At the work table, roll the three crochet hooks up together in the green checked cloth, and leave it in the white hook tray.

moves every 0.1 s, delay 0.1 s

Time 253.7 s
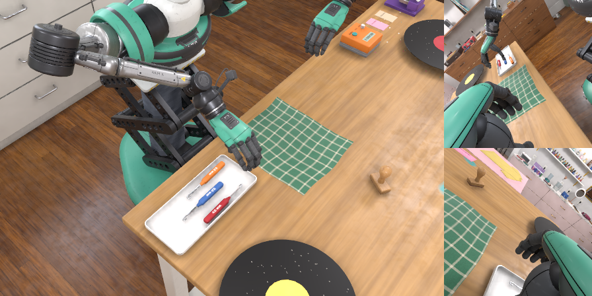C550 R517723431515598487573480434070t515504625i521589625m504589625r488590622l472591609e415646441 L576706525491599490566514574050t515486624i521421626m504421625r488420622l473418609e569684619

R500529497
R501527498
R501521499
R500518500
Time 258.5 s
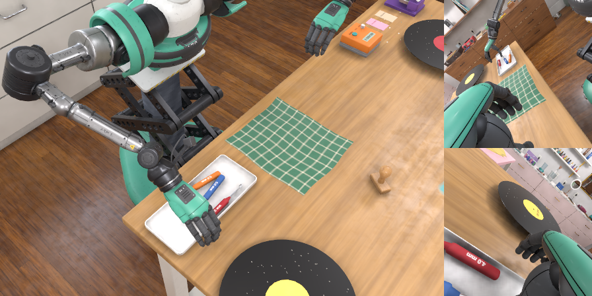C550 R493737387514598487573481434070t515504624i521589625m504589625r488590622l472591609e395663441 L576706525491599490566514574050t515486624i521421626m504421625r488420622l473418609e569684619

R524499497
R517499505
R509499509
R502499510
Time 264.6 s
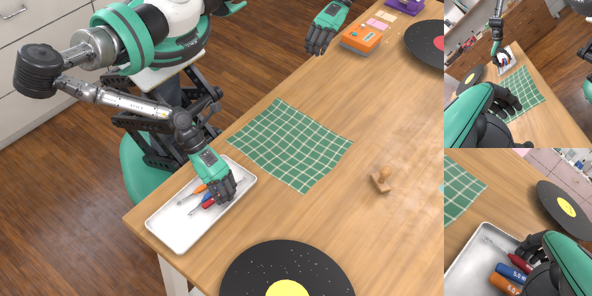C550 R502739419505600503570499428063t515508624i521586626m504587625r488585622l472589609e403659438 L576706525491599490566514574050t515486624i521421626m504421625r488420622l473418609e569684619

hold
R499501500t501510499i500494499m500494499r500495500l500495500
Rt501509499i500494500m500494500r500493500l500494500
Rt500508499i500494500m500494500r500493500l500494500
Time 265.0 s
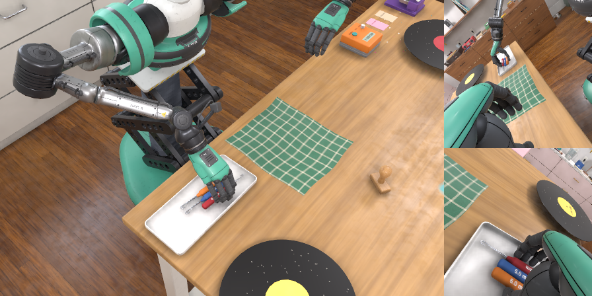C550 R502739419505600503570499428048t515518624i521580625m504582625r488581622l472582609e403659438 L576706525491599490566514574050t515486624i521421626m504421625r488420622l473418609e569684619

Rt500508499i500493500m500495500r500494500l500495500
Rt500509499i500493499m500495500r500498500l500496500
Rt500511499i500493499
Rt500511498r500498499l500498500
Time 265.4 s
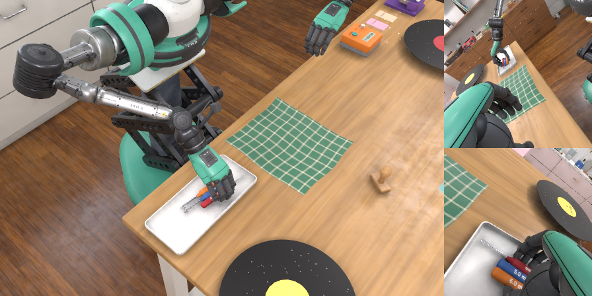C550 R502739419505600503570499428044t516519624i521578626m504577625r487576622l472575609e403659438 L576706525491599490566514574050t515486624i521421626m504421625r488420622l473418609e569684619

hold
hold
R498491502
R495481504500499499500r500499500
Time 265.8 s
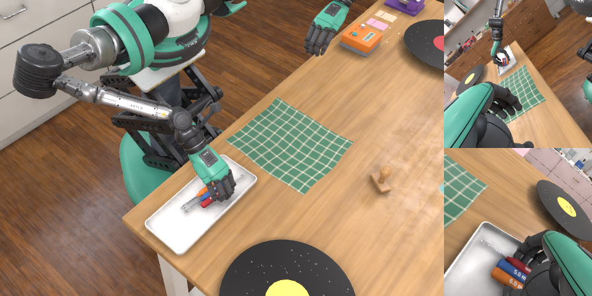C550 R501739419505600503570499428043t516519624i521577625m504577625r487576622l472574609e403659438 L576706525491599490566514574050t515486624i521421626m504421625r488420622l473418609e569684619

R490475507499498498500
R484476509498496498500e468517511
R482481511498495497500e468523512
R484485511498495497500e472513514
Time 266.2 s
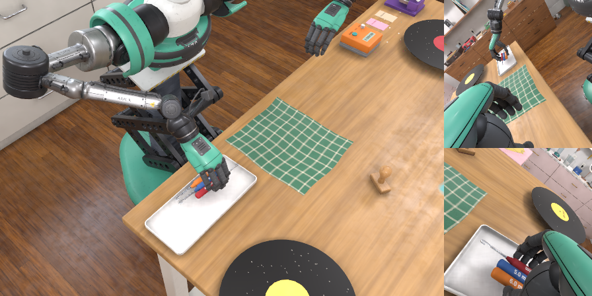C550 R497730423507600502572496431043t516519624i521577625m504577625r487577622l472574609e394662442 L576706525491599490566514574050t515486624i521421626m504421625r488420622l473418609e569684619

R490492508e485502510
R495497504499499500500
hold
Rt499511498
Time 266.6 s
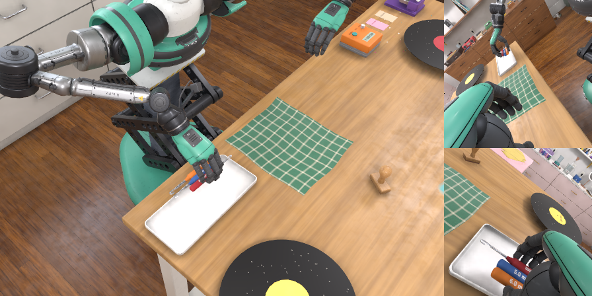C550 R494727425510600500575493434043t515519624i521577625m504577625r487577622l472574609e387665446 L576706525491599490566514574050t515486624i521421626m504421625r488420622l473418609e569684619

hold
hold
R500499500t500511498m500496499
hold
hold
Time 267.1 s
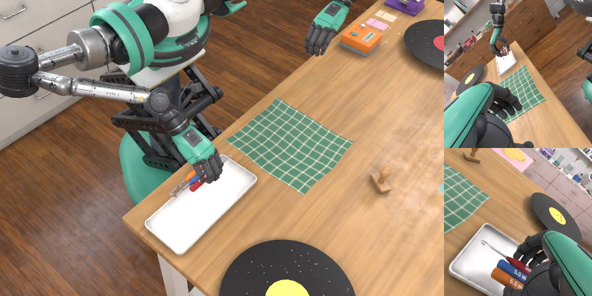C550 R494727425510600500575493434043t515519624i521577625m504577625r487577622l472574609e387665446 L576706525491599490566514574050t515486624i521421626m504421625r488420622l473418609e569684619

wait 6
Rt501511498
hold
hold
hold
hold
hold
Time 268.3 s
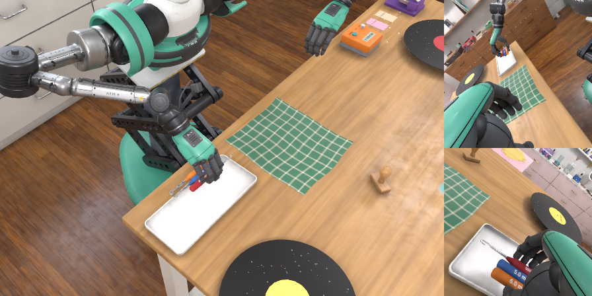C550 R494727425510600500575493434043t515519624i521577625m504577625r487577622l472574609e387665446 L576706525491599490566514574050t515486624i521421626m504421625r488420622l473418609e569684619

hold
hold
hold
hold
Rt500511498
Ri499494499r501499500
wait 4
Rr500499500
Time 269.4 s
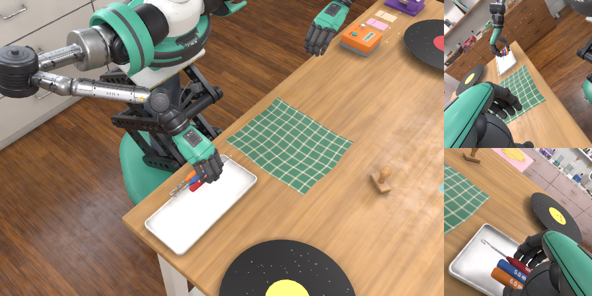C550 R494727425510600500575493434043t515519624i520577625m504577625r488577622l472574609e387665446 L576706525491599490566514574050t515486624i521421626m504421625r488420622l473418609e569684619

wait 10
Ri500494500
hold
hold
Rr499499500
R498500498500501500500t499510499i500494499e497510499
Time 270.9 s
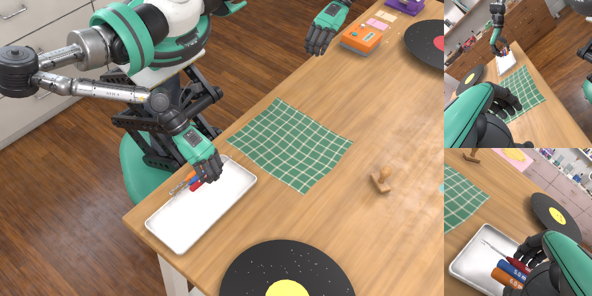C550 R494727425510600500575493434043t515519624i521577626m504577625r488577622l472574609e387665446 L576706525491599490566514574050t515486624i521421626m504421625r488420622l473418609e569684619

R497500497501502500500e495522497
R498501497501503499500m501496499e496534495
R501502500501502499500t500511498e499542493
R506503505501501500500t501511498e505547489
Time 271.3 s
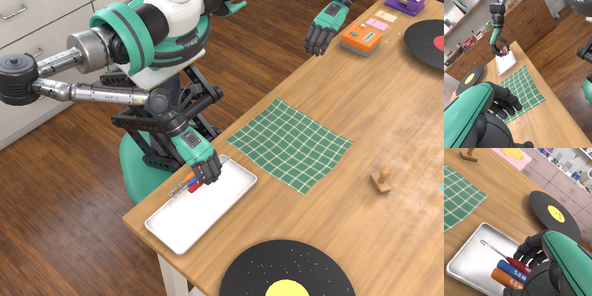C550 R493728424510600501573494432043t514519624i521577626m504577625r487577622l472574609e385673445 L576706525491599490566514574050t515486624i521421626m504421625r488420622l473418609e569684619

R512502511502499501500e514550487 Le499502500
R518502516501496502500m500496499r500498499e523550485
R523496520499493502500e530544485 Le499496501
R524496524499492503500i500494499e535538485
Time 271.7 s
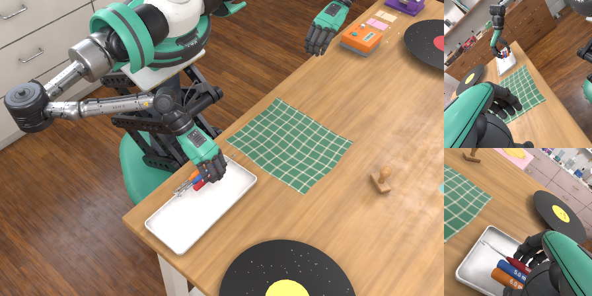C550 R498728428510599503574495433043t515519624i521577626m504577625r487577622l472574609e389691440 L576706525491599489566514574050t515486624i521421626m504421625r488420622l473418609e569685619

R522493523498493503500r501500500e535526487
R519494520497493502500
R513495514497495502500
R507497508499497501500
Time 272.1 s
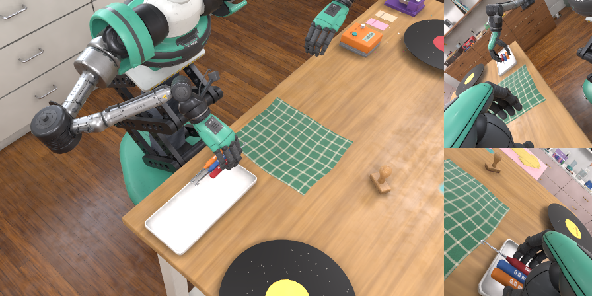C550 R506727436506600502580496440043t515519624i521577625m504577625r488577622l472574609e403703435 L576706525491599490566514574050t515486624i521421626m504421625r488420622l473418609e569684619

hold
hold
R499499500r499499500
hold
